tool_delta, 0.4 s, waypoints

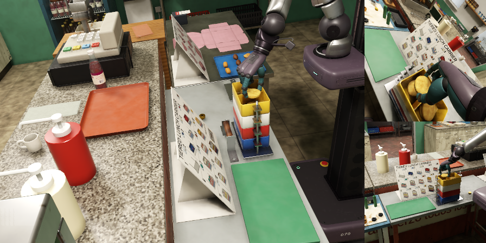R 170 626 1051, 0 100 0, -82 0 -57, 34, tips 15 12 124, 15 77 125, 6 45 62, -10 42 56, -22 42 51. Base. Camera 872, -7 56 82, 99 13 0

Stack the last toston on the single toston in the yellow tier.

R499501537500500500485t500513499i501488498m500500500r500500500l500500500 B500500500
